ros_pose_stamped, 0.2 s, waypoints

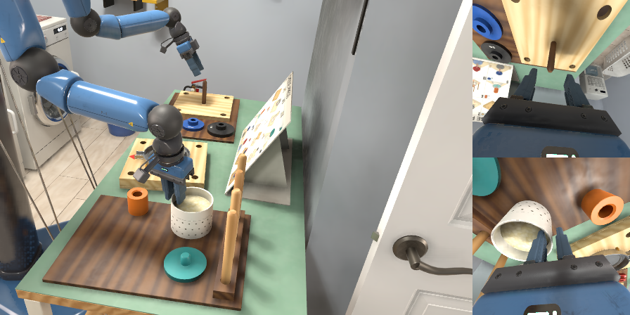R 485 -330 86, 9 15 -98, -87 50 0, 22. L 531 405 168, 49 -9 -86, 17 98 0, 55. Base. Camera 529 -1092 664, 11 85 -51, 99 -8 9
right_pose: {position: {x: 0.4849, y: -0.3299, z: 0.0857}, orientation: {x: -0.500, y: 0.862, z: 0.042, w: 0.076}}
right_gripper: {position: 0.0222}
left_pose: {position: {x: 0.5315, y: 0.4055, z: 0.1678}, orientation: {x: 0.084, y: 0.962, z: -0.025, w: 0.259}}
left_gripper: {position: 0.0550}
base: {forward: 0.0000, left: 0.0000, turn_left: 0.000}

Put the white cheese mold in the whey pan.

right_pose: {position: {x: 0.4846, y: -0.3298, z: 0.0862}, orientation: {x: -0.500, y: 0.862, z: 0.045, w: 0.075}}
right_gripper: {position: 0.0002}
left_pose: {position: {x: 0.5307, y: 0.4051, z: 0.1676}, orientation: {x: 0.084, y: 0.962, z: -0.025, w: 0.260}}
base: {forward: -0.0005, left: 0.0002, turn_left: 0.000}
